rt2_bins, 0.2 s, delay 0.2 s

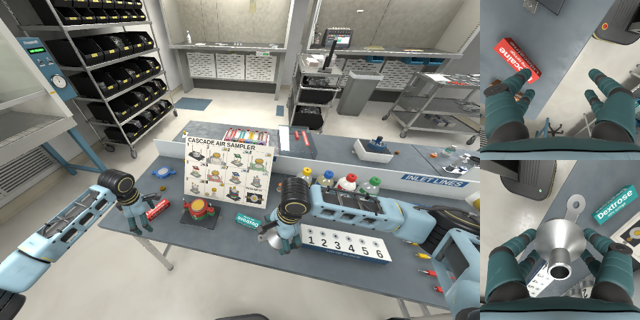R 342 -158 162, 0 0 -100, 95 31 0, 65, tips 19 -41 131, 19 41 131, -19 40 131, -19 -40 131. L 478 323 110, 0 0 -100, -98 -21 0, 82, tips 19 49 131, 19 -49 131, -19 -50 131, -19 50 131. Base. Camera 135 -9 699, 74 -7 -67, -10 -100 0

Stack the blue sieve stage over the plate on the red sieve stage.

0 129 129 128 128 128 128 140 128 128 128 128 128 128 128 128 128 128 128 128 129 129 127 128 128 128 67 128 128 128 128 128 128 128 128 128 128 128 128 149 149 121
